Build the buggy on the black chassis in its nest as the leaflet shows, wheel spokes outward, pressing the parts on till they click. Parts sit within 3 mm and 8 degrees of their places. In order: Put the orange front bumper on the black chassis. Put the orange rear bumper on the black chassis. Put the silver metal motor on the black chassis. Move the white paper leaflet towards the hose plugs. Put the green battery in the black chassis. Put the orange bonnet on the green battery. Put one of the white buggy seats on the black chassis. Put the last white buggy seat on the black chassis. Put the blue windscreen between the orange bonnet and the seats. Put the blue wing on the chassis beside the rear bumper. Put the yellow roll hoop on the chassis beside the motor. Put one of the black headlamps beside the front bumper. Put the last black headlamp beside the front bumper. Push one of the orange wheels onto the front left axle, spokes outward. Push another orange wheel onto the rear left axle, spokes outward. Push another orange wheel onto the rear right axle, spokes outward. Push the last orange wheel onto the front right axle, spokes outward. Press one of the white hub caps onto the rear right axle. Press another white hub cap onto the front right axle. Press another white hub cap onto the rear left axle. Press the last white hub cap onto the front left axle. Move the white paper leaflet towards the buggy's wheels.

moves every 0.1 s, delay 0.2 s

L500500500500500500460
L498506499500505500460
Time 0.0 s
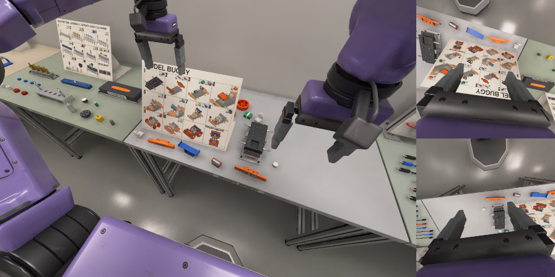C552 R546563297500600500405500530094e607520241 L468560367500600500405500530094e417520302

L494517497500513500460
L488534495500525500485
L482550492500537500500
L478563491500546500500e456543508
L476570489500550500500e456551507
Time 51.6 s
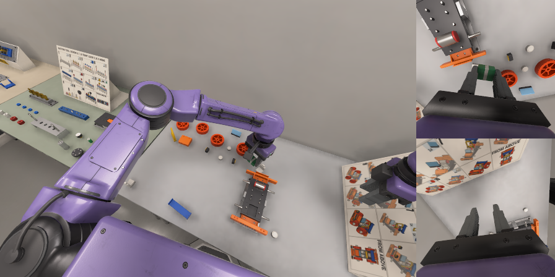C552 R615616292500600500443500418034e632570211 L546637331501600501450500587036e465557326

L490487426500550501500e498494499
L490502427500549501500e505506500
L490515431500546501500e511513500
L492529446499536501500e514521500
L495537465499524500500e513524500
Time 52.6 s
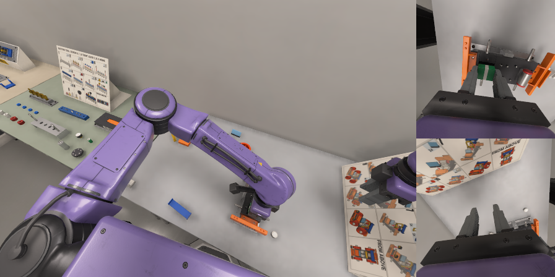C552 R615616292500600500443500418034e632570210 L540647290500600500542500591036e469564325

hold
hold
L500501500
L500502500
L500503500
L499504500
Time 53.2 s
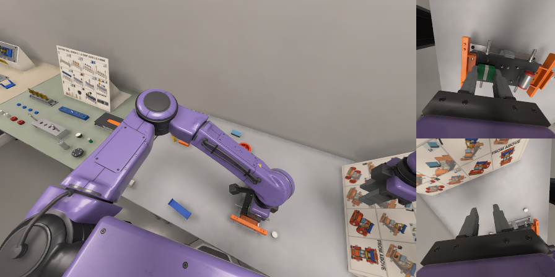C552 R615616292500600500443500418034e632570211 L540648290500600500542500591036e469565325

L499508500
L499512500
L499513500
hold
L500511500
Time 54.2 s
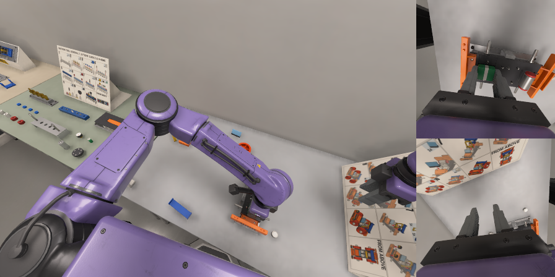C552 R616616293501600500443500418034e632570211 L540648291501600500542499591036e469565326

L500501500
L500498500
L500496500
L500495500
hold
hold
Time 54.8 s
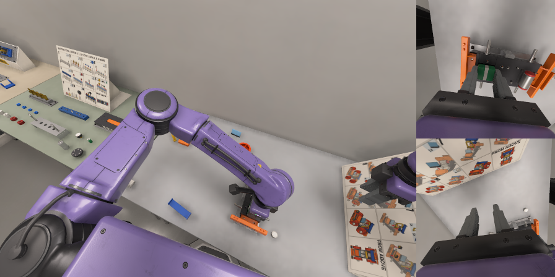C552 R615616292500600500443500418034e632570211 L539647290500600500542500591036e469564325

hold
hold
L500500500498500504500e504505499
L499500500496500509500
L500500500495500512500
L501501500496500512500
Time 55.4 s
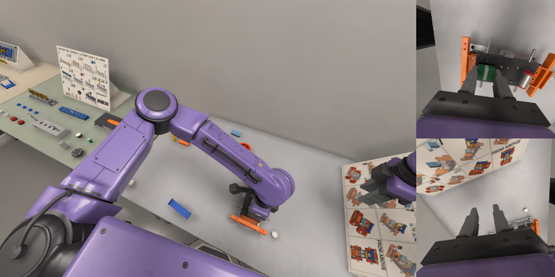C552 R615616292500600500443500418034e632570211 L540647290497600499542502591036e470565325

L501502500497500509500
L500503500
hold
L500501500
L501500501
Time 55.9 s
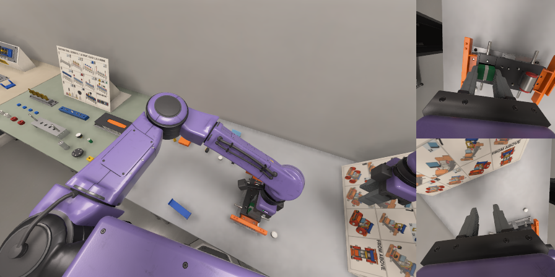C552 R615617292500600500443500418034e632570211 L540648290483598494541513590036e475565323

L502500501
hold
L501501500501500499500
L500503500502500495500
L500505500503500491500
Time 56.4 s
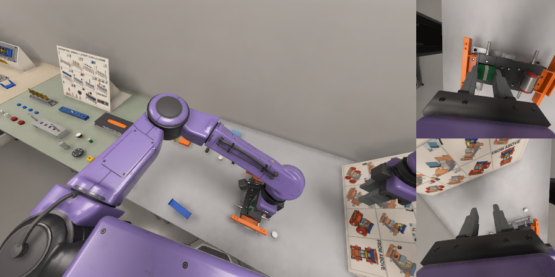C552 R615616292500600500443500418034e632570211 L540648291483598494541513590036e476566322

L499505500504500488500
L499505500505500487500e482502508
L499506500e487505506
L499506500e494506503
L499506500e499505501
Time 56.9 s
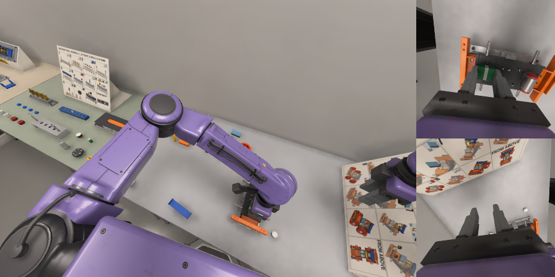C552 R616616292500600500443500418034e632570211 L540650290498600500542501591036e470566325

Le500502500
L499503500
L499502500
L500501500
hold
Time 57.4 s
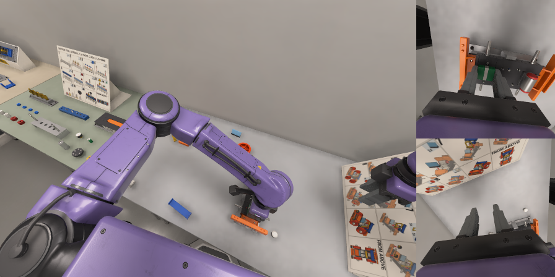C552 R615616292500600500443500418034e632570211 L540649291499600501542500591036e470565325

hold
hold
L499501500500500500510
L499501500500500500507
hold
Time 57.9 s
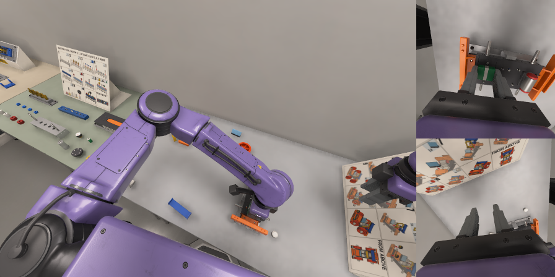C552 R615616292500600500443500418034e632570211 L540649290499600501542500591041e470565325

hold
L500500500
hold
hold
hold
hold
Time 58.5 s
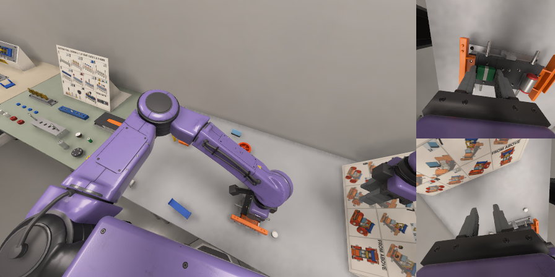C552 R615616292500600500443500418034e632570211 L540650290499600500542500591043e470565325

hold
L500488500
L497476503499502499500e489487503
L485471520499510498500e468491510
L470476539497520496500e443502516
L457486556496527495500e425513516
L451494563495531495524e420520510
